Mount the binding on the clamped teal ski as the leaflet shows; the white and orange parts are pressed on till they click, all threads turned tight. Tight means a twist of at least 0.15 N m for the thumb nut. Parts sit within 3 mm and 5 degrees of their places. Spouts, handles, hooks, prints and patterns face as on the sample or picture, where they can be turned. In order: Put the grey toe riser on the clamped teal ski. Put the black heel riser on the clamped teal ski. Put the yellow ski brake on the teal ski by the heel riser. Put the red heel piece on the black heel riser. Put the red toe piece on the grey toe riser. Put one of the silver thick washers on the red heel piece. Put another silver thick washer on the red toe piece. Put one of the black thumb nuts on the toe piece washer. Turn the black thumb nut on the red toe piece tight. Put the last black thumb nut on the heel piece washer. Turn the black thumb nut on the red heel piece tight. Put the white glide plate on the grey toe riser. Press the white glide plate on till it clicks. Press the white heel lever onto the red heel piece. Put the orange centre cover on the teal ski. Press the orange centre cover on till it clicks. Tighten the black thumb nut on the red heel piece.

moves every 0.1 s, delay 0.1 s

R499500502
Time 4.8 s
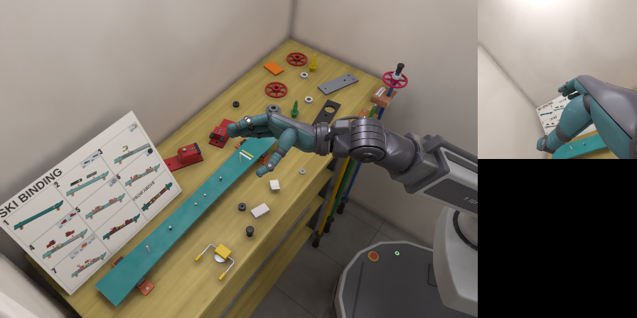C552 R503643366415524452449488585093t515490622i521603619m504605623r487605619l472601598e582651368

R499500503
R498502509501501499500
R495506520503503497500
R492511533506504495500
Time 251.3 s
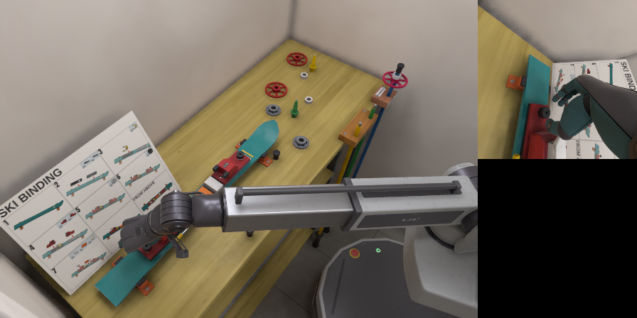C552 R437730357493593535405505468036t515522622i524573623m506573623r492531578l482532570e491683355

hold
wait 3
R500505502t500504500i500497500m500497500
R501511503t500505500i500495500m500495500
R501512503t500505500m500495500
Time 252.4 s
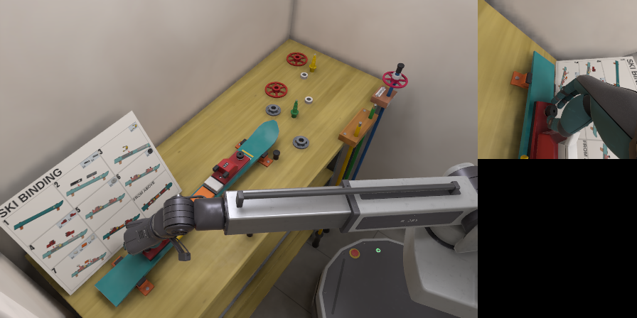C552 R438735358493593535405505468022t515529622i524566623m506566623r492531578l482532570e492687355

Rt500499500i500495499m500495500
Ri500498500m501500500
R500500501t501512497i499495499m500495498r500500498l501500499
Rt502523492i498490498m499490495r500499496l501499496
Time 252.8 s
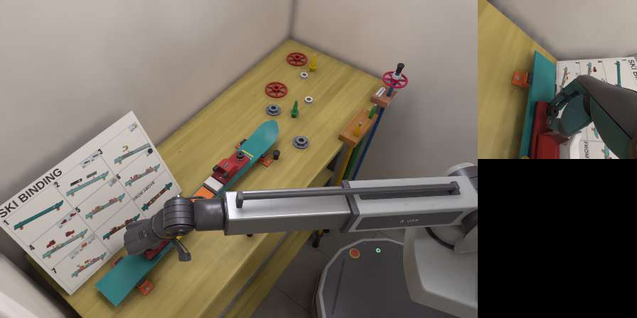C552 R438736358493593535406505467018t515529622i524562623m506563623r492531578l482532570e492688356

R500500501t502525490i498488497m499488494r500499496l502499496
Rt502520493i498491498m500490496r500499496l502499496
R500500501500502500500r500499496l502500496
R499500501500510500500r500499496l501499496
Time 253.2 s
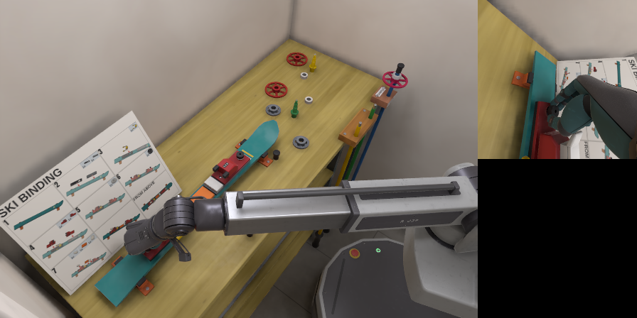C552 R438736358493593535405505468016t515530622i523560622m506562623r492530574l483531565e492688356

R498500501500519500500r500499496l501499496
R498500502500524500500i499492498r500499496l500499496
R498500502500527500500t504521491m499489495r500499496
R498499503500527500500t506524490i498491498m499488495r500499496
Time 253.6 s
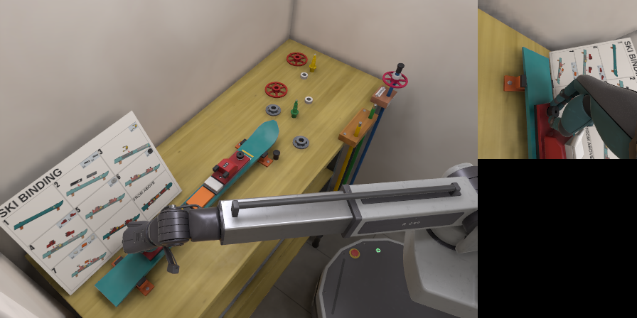C552 R438736358505594535400505501015t511530622i524559622m507562623r492528569l483530559e488688348

R499499503501526500500t508527488i498490497m499487494r500500496l501501498
R499499503501524499500t510528488i498490497m499486494
R499499504500521499500t512528487m499486493r500500497l500501499
R500499503500513500500t513528487r500500497
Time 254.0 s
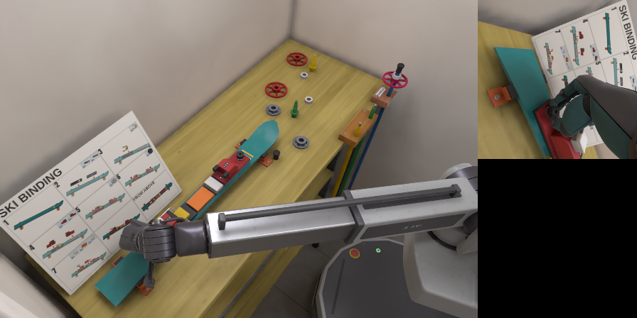C552 R437736358517594531407505535014t509531622i525559622m507560622r492528566l484531557e481688341

Rt513528487i497489496m498488494
R500499500501501499500
Rt514528487i497488496
hold
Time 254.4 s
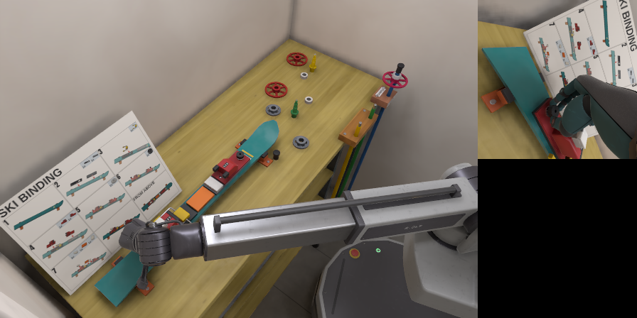C552 R438736358518593531408505539014t510531622i525560622m505561622r492528564l483531557e480688340

Rt515528487m500488495
hold
Rt508515495i498493498m500494498
R500498500t499500500i499500500m499500500r500500501
Ri500501500m499500500r500500501
Rt501500500m500501500r500500499
Rt501500499i500501499r500500499
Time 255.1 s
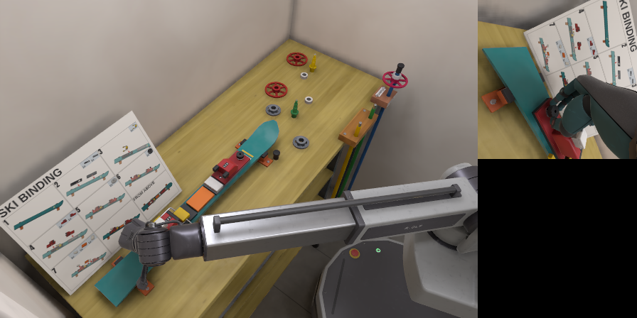C552 R437736358518593531408505539017t508530622i525561622m505562623r492528565l483531557e480688340

Rt501499499i500501500m500501499
Rt502495499i500505500m500504499r500500501
Rt505491500i500510501m500509500r499501506l499501504
Rt505494501i499509501l500500508
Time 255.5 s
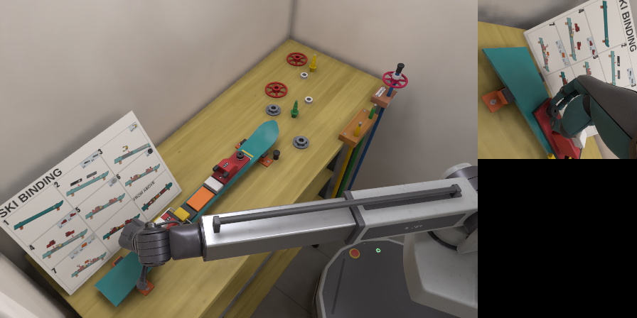C552 R438736358518593531408505539021t509528621i525563622m505564622r492528565l483531557e480688340

Rt504498501m501505501l500499508
Ri499501500m501501500r500501504l500500506
R500498502t501498500i500502500m501503500r500501503
R500496502t501495500i500506500m500506500r500501503l500501503
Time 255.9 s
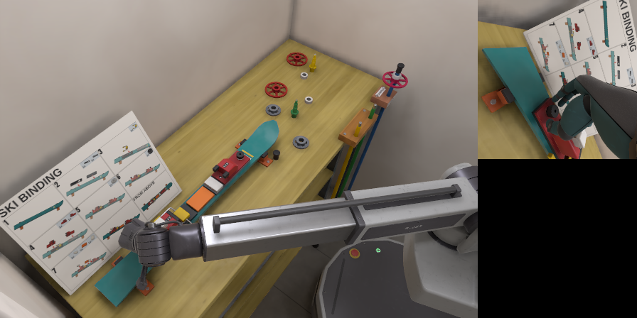C552 R438736358518593531408505539035t514522622i524572623m506572623r492529572l482530565e480688340

R501491502499500501500t500493500i500508500m500508500r500501503
R503484503499499502500r500501503l500501502
R507476506499499504500t500497500l500501502
R512469509498499507500l500501503
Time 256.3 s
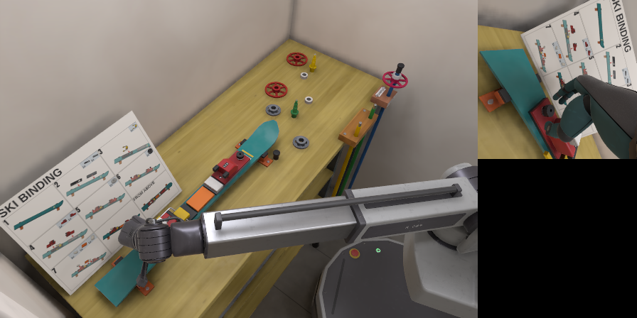C552 R438730359516594531408503539049t515516622i524580623m506580623r492531577l482532568e483682342

R517465512496498510500
R521462516496497513500
R524462519496497515500
R525463519495497515500
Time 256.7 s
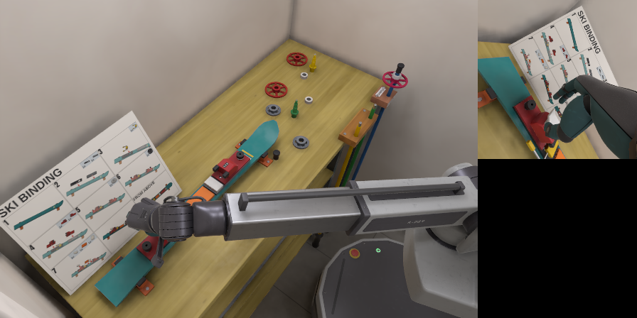C552 R446715364499597526407490536050t515515622i524580623m506580623r492531578l482532570e500672350

R525465518495497515500
R525468519495498516500
R523474518495498514500
R519480515496498512500
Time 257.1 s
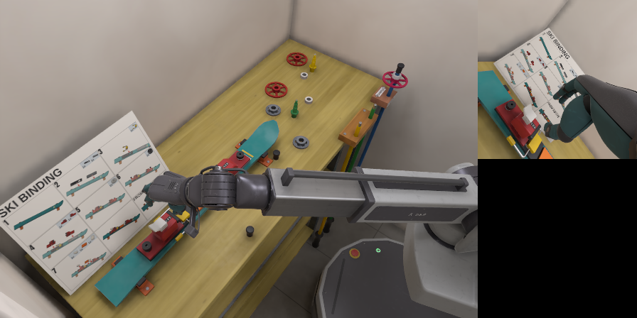C552 R456700371476595518410471533050t515515622i524580623m506580623r492531578l482532570e521666360

R514487512497498509500
R509492508498499506500
R504496505499499503500
R501499503
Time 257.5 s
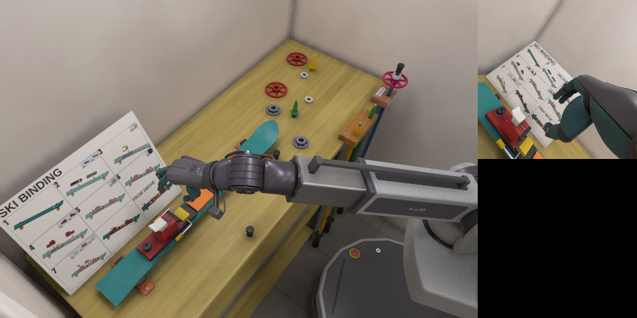C552 R461695375464592514414462533050t515515622i524580623m506580623r492531578l482532570e528666364

hold
hold
hold
hold
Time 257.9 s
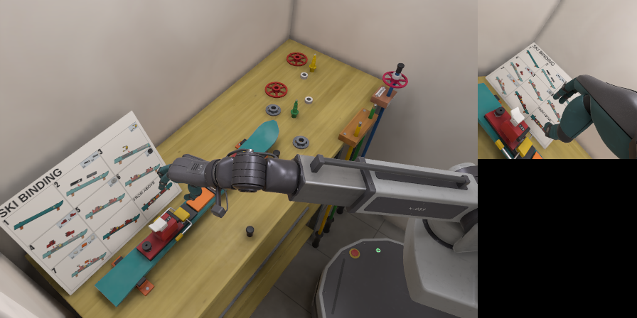C552 R461694375464592514414461532050t515515622i524580623m506580623r492531578l482532570e529666365

hold
hold
hold
hold
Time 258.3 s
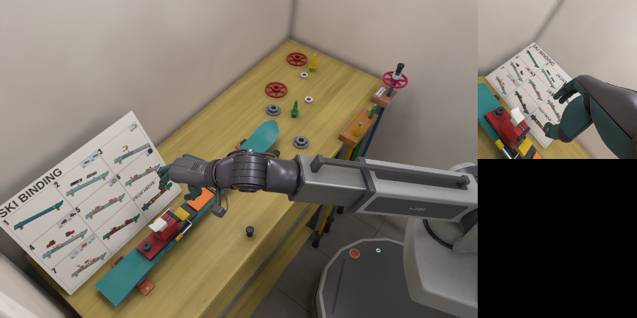C552 R461695375464592514414461532050t515515622i524580623m506580623r492531578l482532570e529666365

hold
hold
hold
hold
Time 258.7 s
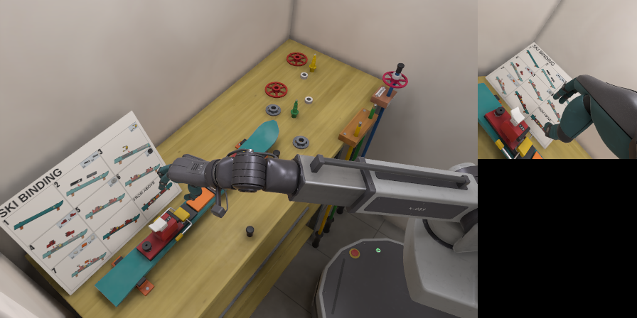C552 R461695375464592514414461532050t515515622i524580623m506580623r492531578l482532570e529666365

done
